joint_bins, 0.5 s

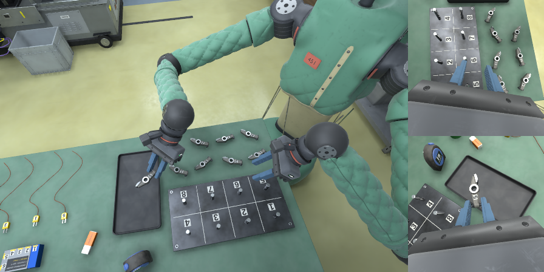R joints 64 36 -52 109 -138 91 44, 876 -146 95, 65 5 -76, 15 -99 5, 23. L joints 56 38 -40 131 -116 95 19, 659 84 129, 44 -42 -80, -77 -63 -9, 42. Torso joints 525. Camera 938 152 723, -36 -38 -85, -71 70 -1

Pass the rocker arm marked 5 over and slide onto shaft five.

128 142 128 151 169 92 43 1 137 121 122 112 142 114 69 97 128
